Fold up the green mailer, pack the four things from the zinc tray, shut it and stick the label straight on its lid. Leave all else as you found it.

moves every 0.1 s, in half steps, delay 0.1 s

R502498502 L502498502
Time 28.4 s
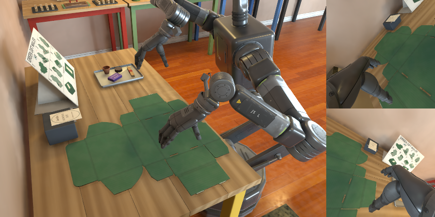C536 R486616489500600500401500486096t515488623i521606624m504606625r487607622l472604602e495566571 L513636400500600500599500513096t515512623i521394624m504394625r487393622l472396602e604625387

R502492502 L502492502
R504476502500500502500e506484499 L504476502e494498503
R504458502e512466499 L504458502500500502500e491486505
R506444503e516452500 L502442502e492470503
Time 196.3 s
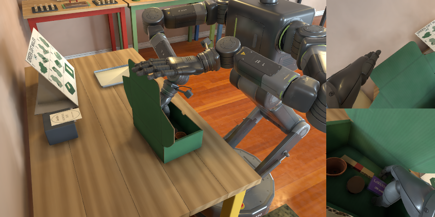C536 R493666452500600500415500447063t515507624i524585625m506584624r490540566l478539559e486584532 L496598416442581491578558524029t555396574i527357597m504347602r482355597l460377585e597582367

Rt501502500i500501501 L519544522497500510500t502501500
L539540529496500514500
Rm500504502 L547536532494500515500t499499500e518536502
Rt501502500 L547536532494500515500
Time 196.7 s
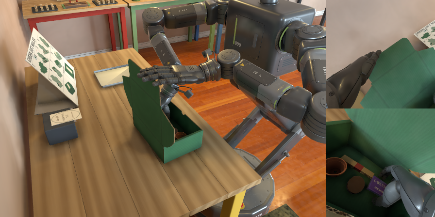C536 R493666452500600500415500447063t514507624i524585625m506584625r490540566l478539559e486584532 L500607421436576489573564524030t556397574i527357597m504347602r482355597l460377585e596589368

L539538527494500515500
Rm500504501 L524550519497500512500r500501501
L502564504r499501502
Rt502502500m500504501 L483576490m500502503r499502504e507528507
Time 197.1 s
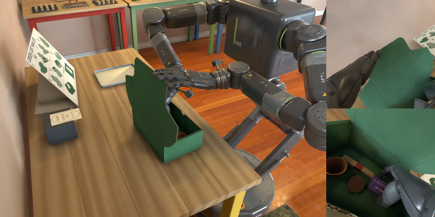C536 R493666452499600499415499447063t515508624i524586626m506585625r490540566l478539559e486584532 L507612426427567486564574520033t556396574i527353592m504343597r483350590l460377585e599598370

L472588483503500492500i499504505m500503504r499506509e503524508
L468592480502498496500m500506508e503532510
Ri500499500 L468570484499500508500i499505506m500506507r499509512e501534512
Rt502501501 L471558486498500514500i500502503m500504505r499508510
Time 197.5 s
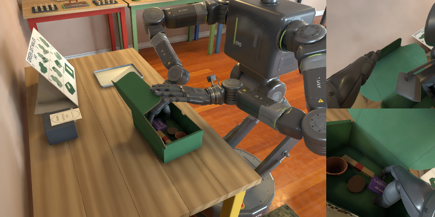C536 R493666452499600499415499447062t515508624i524586626m506585625r490540566l478539559e486584532 L503626423425565485562576519031t556396574i527356596m504345600r483351592l460377585e601604371

L471554486496500516500i500501501m500501502r499507508
L491534489497500512500i500499499r500506506
L526500489m500499499
Rm500504502 L554468482502502496500r500503502
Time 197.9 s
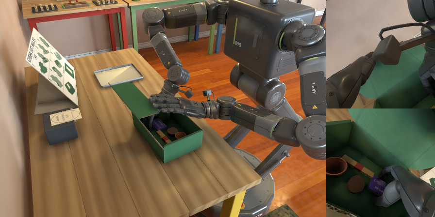C536 R493666452500600500415500447062t515508624i524585626m506585625r490540566l478539559e486584532 L500633421419556483553583517029t556396574i527357597m504347602r483360603l460377585e601611374

Ri500500499 L566454470505508491500r498501499
Rt502502500 L564448451506514487500r498499497
Rm500505501 L562444435508518481500r498498495
L559442429511520477500r500494493
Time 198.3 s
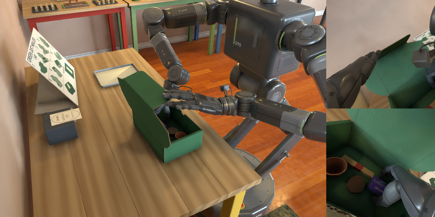C536 R493666452499600500415499447062t515507624i524585625m506585625r490540566l478539559e486584532 L513624414421561490559579515030t556396574i527356597m504347602r482363607l460377585e617601368

Ri500500501 L559442429511522475500
Rm500506502 L552452436511520477500r501494494
L538468448511516479500
Rt503502501 L523482460510512481500r500498498
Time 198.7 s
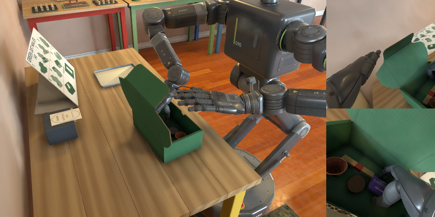C536 R493666452499600500415499447062t514508624i524585626m506585625r490540566l478539559e486584532 L526615401432573505573567511029t556396574i526357597m504347602r482356599l460377585e644580369

L516486464510510485500
Rm501506501 L512494469508508487500
L505500474507506489500
Rt503502500 L503504478508506487500
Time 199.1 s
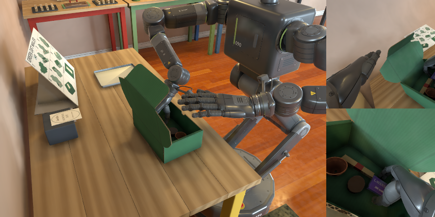C536 R493665452499600500415499447062t515508625i524585626m506585626r490540566l478539559e486584532 L530613394440579514580559510029t556396574i526357597m504347602r482355597l460377585e652575373

L501504478505504489500
L503504478505504489500
L503506476506506487500
Rt503501500 L503508474508506485500
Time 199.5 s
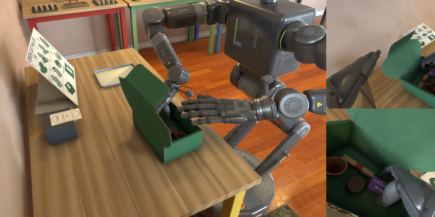C536 R493665452500600500415499447062t515508625i524585626m506585625r490540566l478539559e486584532 L531614390447583519585552510029t556396574i526357597m504347602r482355598l460377585e653574373

L501510474510506485500
Ri500501499 L501510472510508483500
L502512464513510479500
L504516454515510474500
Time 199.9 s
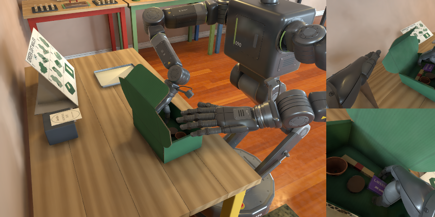C536 R493666452499600500415499447062t515508624i524585625m506585625r490540566l478539559e486584532 L533616384458587527591541508029t556396574i526357597m504347602r482355598l460377585e651575372

Rm500506501 L506520446516512470500
L507520442518512468500
L506516452515510474500
L501508476508506485500
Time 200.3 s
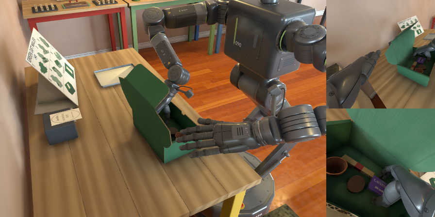C536 R493666452499600500415499447062t515508624i524586625m506585625r490540566l478539559e486584532 L535620374479589540598521504029t556396574i526357597m504347602r482355598l460377585e645578370

hold
Ri500499501
hold
hold
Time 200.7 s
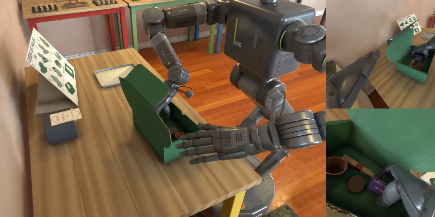C536 R493666452500600500415500447062t515508624i524586625m506585625r490540566l478539559e486584532 L536620372483589542598517503029t556396574i526357597m504347602r482355598l460377585e642580369

hold
Rt504502501m500507502
L496500502
hold
hold
Rt504501500
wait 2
Lt510508504i500505505m500502502r500502502
Lt523532520i499516515m501513511r501525518l500507507
Rt504501500 Lt515562538i498524521m502529520r504570520l506542520
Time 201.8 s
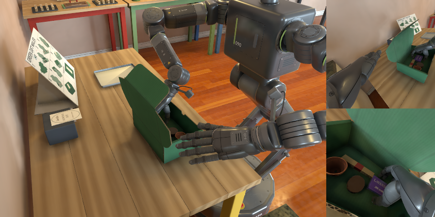C536 R493665452499600500415499447062t515508624i524585626m506585625r490540566l478539559e486584532 L535620372483589542598517503031t560399577i526359600m504348603r482356599l460377585e642580369

Lt482586546i498531521m502537520r507597486l516576501
Lt441588532m501534512r507578453l517573473
Lt448560514i499515507r504537450l507544460
Rm500507501 Lt464532500l505512471
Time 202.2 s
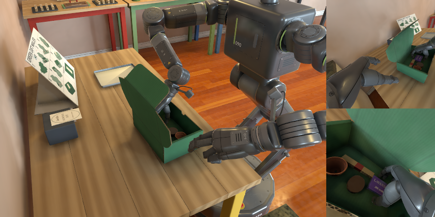C536 R493666452499600500415499447062t515508624i524585626m506585625r490540566l478539559e486584532 L535620372483589542598517503087t539492626i524391623m506389625r490458582l472458581e642580369

Lt487512497r500500492l505501491
Lt493505498r500500497l502500495
Ll502499496
Ll501500498
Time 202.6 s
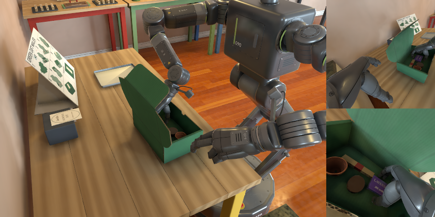C536 R493666452499600500415499447062t515508624i524585626m506586625r490540566l478539559e486584532 L535620372483589542598517503096t516512623i524394624m506393625r490460566l479462562e642580369

Ll500500499
hold
Ri500501499
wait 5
Ri500499501
hold
Rm501507501
hold
Rt504501501
L496500502t500496501i500503501m500502500
L471506503500502496500t500489501i500511501m500507500
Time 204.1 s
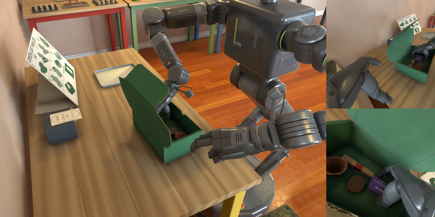C536 R493666452499600500415499447063t515508624i524586626m507586625r490540566l478539559e486584532 L535620372483589542598517503096t515512623i524394624m506393625r490460566l478461560e642580369

L437514506499504488500t500489501i500514501m500513500e429544485
Rt502501500m500502501 L408520511500504482500t500491501i500508500m500513500e393552483
Rt501505500i499498500m499497500r500500499l500501499 L400526512500504480500t500494500i500505500m500506500e383542488
Rt501511500i499495500m499494500r500500497l501500497 L402522510498504482500t500497500i500501500e382528496
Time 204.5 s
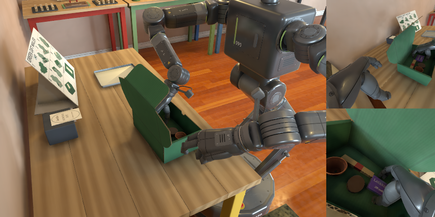C536 R493665452500600500415500447063t515508625i524585626m507587625r490540566l478539559e486584532 L526623373490590543599510501080t515502624i524407625m506405625r490460566l478461560e630587366

Rt501513499m500494499l501501497 L404524511498506482500t500492501i500505501m500502501r500500499l501500499e379520504
Rt501512500r500500497 L408520511498506484500t500499500i500501500m500503500r500500501e381514514
Rt501509500m500498500r500500497l501501498 L408522511498506484500r500500501e381508522
Rt501504500i500498500m500501501l500500498 L414520526498504486500t500502500r500500501
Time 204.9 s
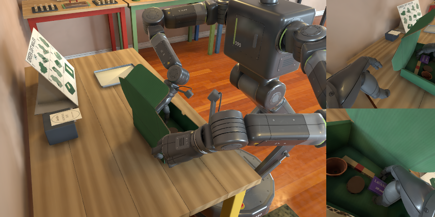C536 R493666452500600500415500447056t515511624i523584626m506581624r490540563l479540557e486584532 L507628375503590543600498497071t515495625i524411626m506408626r490460566l479461559e605591367

Rt501501500i500499500m500502501r500500497l500500498 L427520542499502490500
Rt501500500m500502500r500501498l500501498 L451512557498500498500
Ri501500500m500503500r500502500l500501500 L474506565499500508500
Rt500499500i500501500r500501501l500500501 L511500562502500518500
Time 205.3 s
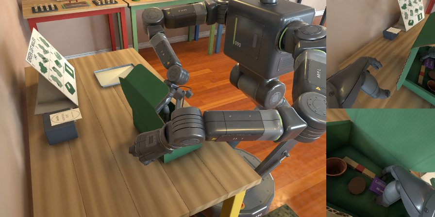C536 R493666452500600499415500447056t515511624i523583625m506581625r490540560l479540554e486584532 L492632382511590542599490495073t515497624i524410625m506409625r490460566l479461559e587592372

Rr500500502l500499502 L542492551505500529500
Rt500499500r500500502l500499502 L561490542506496535500e612514475
Rt500499500r500500503l501499502 L561494542510494535500e611512483
Rm500502500 L551502546517490530500e596512491
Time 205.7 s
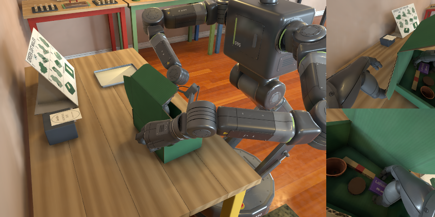C536 R492666452500600499415500447057t515511624i523583625m506583625r490541561l478540556e486584532 L497631393495590544600508495071t514496625i524410625m506409625r490460566l479461559e601596369

Rl500500502 L534506550524484521500
Rt501498500i501502500l500500501 L514500548531480510500t502504499
Rr500500501 L497488542534480502500t503502499i500501500m500501500
L488478531531482496500t503498500i500502500m500502500r500500499
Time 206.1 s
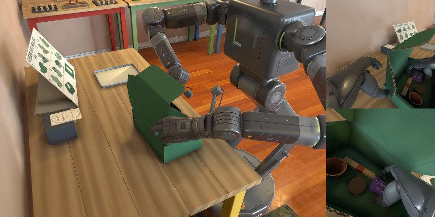C536 R493666452500600499415500447058t515511624i523584625m506584625r490541564l479539558e486584532 L504631402476581554597523508071t513495624i524410625m506409625r490460566l479461559e616598368

Rm500501501 L490474519523484493500t503489501i500506500m500506500r500500498l500499499
Rl500500501 L495472511519488496500t503477500i499512500m500511499r500500497l500500498
L501476512516490500500t504468496i499516499m500516498r500500497l500500497
L503482512514494502500t504469493i499517498m500516497r500500497l501500497
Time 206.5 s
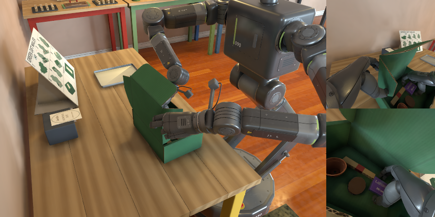C536 R492666452500600499415499447058t515511624i524583625m506584625r490541564l479539558e486584532 L503626407472571565596518522059t513489625i524416625m506415625r490460565l479461558e616597367

L501490512510496503500t502506500i501499500m500499501r500500502l500500502
L501494512510496503500t501517502i501497500m500495502r500500502
L500496514510496503500t501519504i501498501m500497502
L499498512508498503500t502511502r500500501
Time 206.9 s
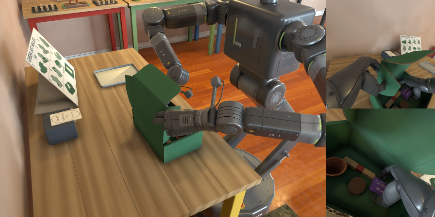C536 R492666452500600500415499447058t515511624i524583625m506584625r490541564l478539559e486584532 L503623409468565570595517527041t514478623i523422625m506423625r490460565l479461558e618598367

L499500512506500503500t502503501i500501500m500501500
L499500512t502493500i500505500m500504500
L498500514502500500500i500505500m500505500
L492498515t501496499i500500501
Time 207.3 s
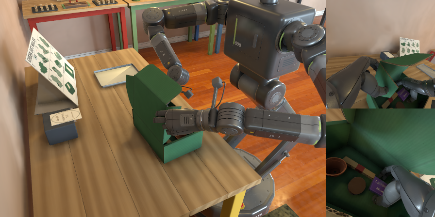C536 R492666452500600500415499447058t515511624i524583625m506584625r490541564l478539559e486584532 L503623411467561572594518529048t514487625i524423625m506424625r490460566l479461559e618599368

L488498517t501501499i500499500m500505500
L484498516t502488498i500506499m500503499
L484498514t503480497i499510498m500506498r500499498l500500498
L484498512t503485499i499507499m500503499r500500497
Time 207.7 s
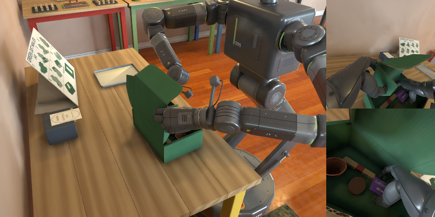C536 R492666452500600500415499447058t515511624i524583625m506584625r490541564l478539559e486584532 L501623413467560572594518529042t513484624i524424626m506429625r490460566l479461559e616599368

L485498510t502489498i500507499m500505499l501500497
L485498506t501492499i500508499m500507499r500499498l501499498
L488496503t501492498i500509498m500506499r500499498
L492496503t501490498i499509498m500505499l500499499
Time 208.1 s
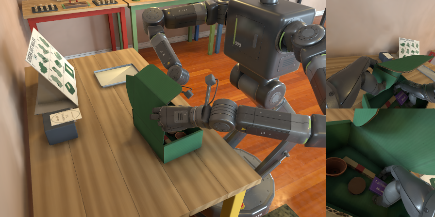C536 R492666452500600499415499447058t515511624i524583625m506584625r490541564l478539559e486584532 L499623414467560572594517529023t515472623i523432625m506435624r490460563l479461557e613600368

Lt501488497i499508499m500504499r500499498l500500499
L498498504t501488497m500505499l500500499
Lt501489497i500507499m500505499l500500499
Lt501489497i500508498m500506499r499500499l500499499
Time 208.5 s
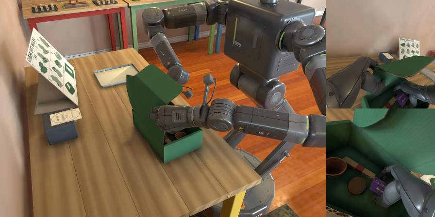C536 R492666452500600499415499447058t515511624i524583625m506584625r490541564l478539559e486584532 L498623415467560572594518529011t515465622i522438624m506440623r490459561l479460555e612600368

Lt501490497i500509497m500506498r499500498l500499498
Lt501489497i499509498m500507498
hold
L502498502t500495498i499503499m500502499
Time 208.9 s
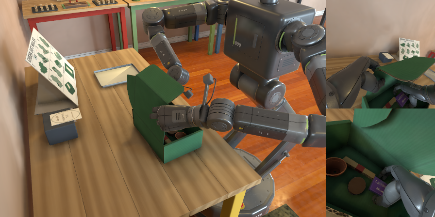C536 R492666452500600499415499447058t515511624i524583625m506584625r490541564l478539559e486584532 L497623415467560572594518529004t515462622i523441624m506444623r490459559l478459553e612600368

L506500503t500498499i500501499m500501499r500500501l500500501
L510502501t500499499i500500499m500500499
L512500499t500500499i500499500m500499500
L515500496t500501500i500499500m500499500
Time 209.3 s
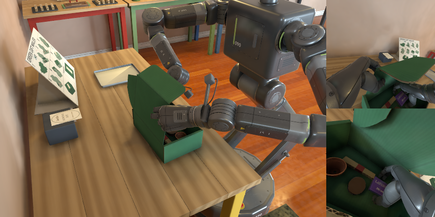C536 R492666452500600499415499447058t515511624i524583625m506584625r490541564l478539559e486584532 L499623415467560572594518529008t515463622i523439624m506442623r490459559l478459554e613600368

L515500492t500502500i500498500m500498500
L516502488t500510501i500491500m499489500r500500502l501501502
L518502488t500509501i500493500m499491500r500502503l501502503
L523500475494502499500t500511501i500493500m499490500
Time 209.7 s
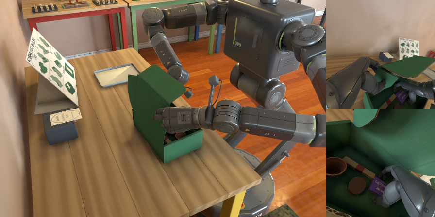C536 R492666452500600499415499447058t515511624i524584625m506584625r490541564l478539559e486584532 L502623413467560572594518529023t515471623i524431625m506434624r490459560l478460555e616599368

L532496455488502499500t500509501i500496500m500496501r500501503l501501503
L539500442480498496500t500511501i500491500m501494501e543466495
L545508445473492491500t500511501i500486500m501491501r500500502
L540520467469486490500t500513500i499480498m501486500r500500502l500500501
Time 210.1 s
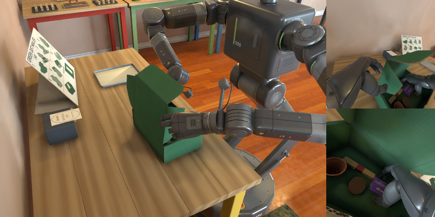C536 R492666452500600500415499447058t515511624i524584625m506584625r490541564l478539559e486584532 L509624403467568566594518528044t515483624i524422625m506426625r490460564l479461558e623596367

L533530494469482490500t500513500i500488500m500485500l500500501
L524534515471480492500i500496500
L521538525468478494500t500505500e511522505
L521540527468478496500i500503501e505538509
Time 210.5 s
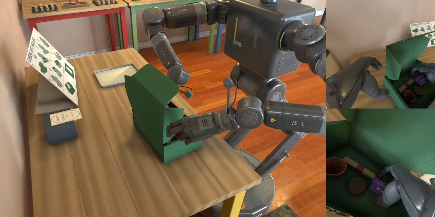C536 R493666452500600499415499447058t515511624i524584625m506584625r490541564l478539559e486584532 L516631401465582546592519535073t515496625i524407625m506410625r490460566l479461559e630590367

L521542527468476496500
L521542527466476496500
L521544529466476494500
L515534522472480495500
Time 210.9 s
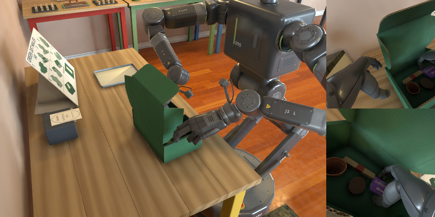C536 R493666452500600499415499447058t515511624i524584625m506584625r490541564l478539559e486584532 L520640406462590520586526545073t515497624i523409626m506409625r490460566l479461559e629599369

L507516511484490498500
L502504504
hold
hold
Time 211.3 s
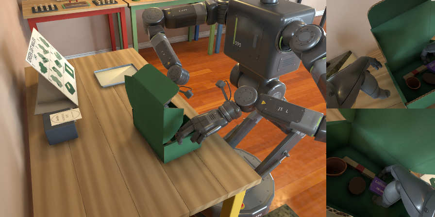C536 R493666452500600500415499447058t515511624i524584625m506584625r490541564l478539559e486584532 L522643408462592509583529548073t515497624i523410626m506409625r490460566l479461559e626605371

L488508513
L479516524
L479522524
L486522516
L495524507
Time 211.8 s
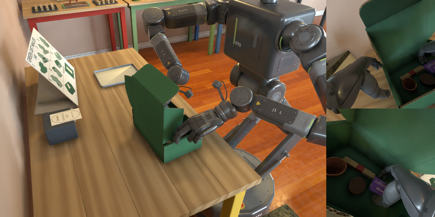C536 R493666452500600499415499447058t515511624i524584625m506584625r490541564l478539559e486584532 L519646411463592509583529548073t515497624i523410626m506409625r490460566l479461559e622609372

L498524504
L500524502
L500526502
L498526500t501500500
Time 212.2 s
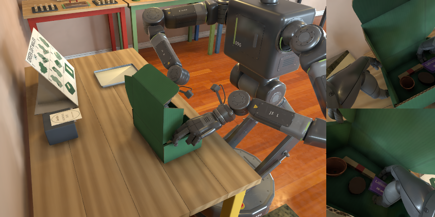C536 R493666452499600500415499447058t515512624i524584625m506585625r490541564l478539559e486584532 L519649412461592508583530548074t514497624i524408625m506409625r490460566l479461559e622612373

L496524500
Li499504500
Lt501500500i499505500
hold
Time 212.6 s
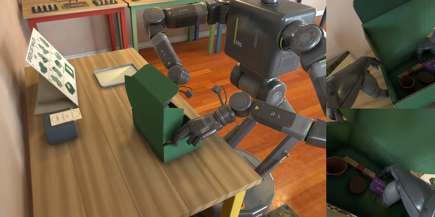C536 R493666452499600500415499447058t515512624i524585625m506586625r490541564l478539559e486584532 L519650412459591508582533547074t515497624i524406625m506409625r490460566l479461559e623613374

R503506504 Li499506501
R504486502e498482500 Li499507501
R506456501 Li499507502
R508422499t500498500r500500502l500500501 Li498509502
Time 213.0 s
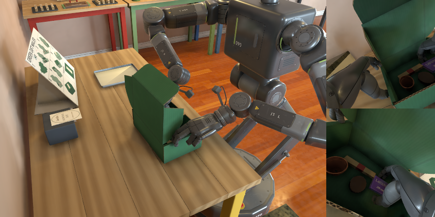C536 R494665453500600500415500447061t515510624i524585625m506586625r490541564l478539559e486583532 L519650412459591508582533547075t515497624i525406624m506409625r490460566l479461559e623613374

R509408505
R506406515498496498500r500499501e496438530 Lt502499500i498509501
R498416530494490497500t500495500i500505500m500504500e495442560 Li498510501
R490430549491484495500t500495500m500505500e497456594
